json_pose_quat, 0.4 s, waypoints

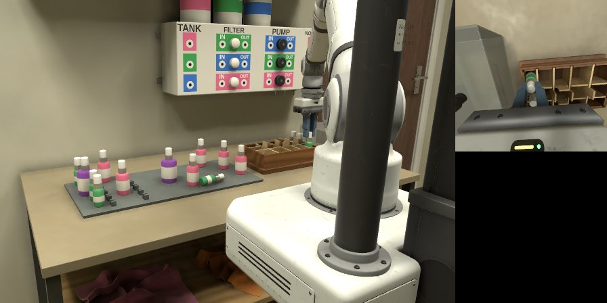R 579 -374 103, -1 0 -100, 1 100 0, 17. Base. Camera -368 515 382, 83 -50 -26, -51 -86 2
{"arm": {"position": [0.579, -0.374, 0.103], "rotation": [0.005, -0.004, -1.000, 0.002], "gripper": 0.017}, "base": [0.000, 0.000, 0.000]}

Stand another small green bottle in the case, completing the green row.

{"arm": {"position": [0.580, -0.374, 0.090], "rotation": [0.004, -0.004, -1.000, 0.003], "gripper": 0.000}}
